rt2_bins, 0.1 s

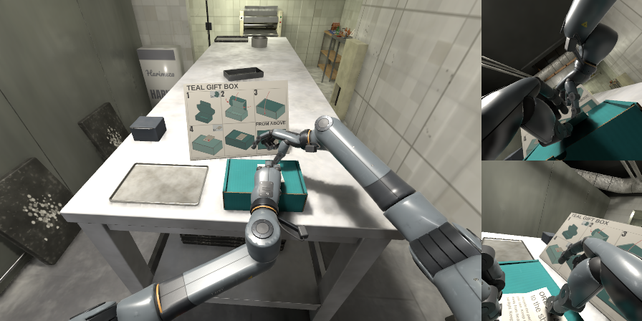R 720 -47 116, -1 58 -81, 67 61 43, 41, tips 17 8 124, 27 87 125, 6 44 75, -13 40 67. L 605 -66 116, 81 -9 -58, -58 1 -82, 16, tips 17 -29 123, 25 -61 124, 6 -61 124, -13 -42 61. Base. Head 3 38. Camera 134 4 543, 79 4 -61, 5 -100 0

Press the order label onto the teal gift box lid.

0 128 128 128 128 128 128 113 128 128 128 128 128 128 128 128 128 128 128 128 128 128 128 128 129 128 194 128 128 128 128 128 128 128 128 128 128 128 130 128 128 128 128 128
